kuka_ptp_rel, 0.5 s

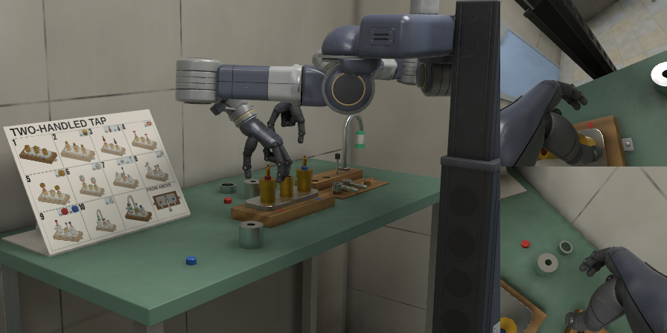R joints 45 90 -86 110 60 -74 59, 498 -122 174, -1 0 -100, 99 17 -1, 68, tips 15 5 124, 24 88 126, 6 88 126, -10 40 66, -21 39 60. L joints 35 91 -97 88 126 -95 -109, 370 127 126, 1 0 -100, 95 32 1, 67, tips 15 -6 124, 24 -88 125, 6 -88 125, -10 -41 64, -21 -39 59. Torso joints 564. Base. Camera -678 1372 487, 65 -74 -20, -75 -66 0

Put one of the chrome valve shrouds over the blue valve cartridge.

R: PTP_REL {A1 -12.11, A2 -8.59, A3 -9.23, A4 -17.33, A5 -7.20, A6 14.31, A7 -7.92}
L: PTP_REL {A1 31.43, A2 -1.94, A3 -5.36, A4 17.37, A5 -2.86, A6 19.12, A7 18.23}
L: GRIP(68.3)
L: SET_ring({ring_x 0.1, ring_y 0.5, ring_z 1.9})
SET_torso({t1 2.6})
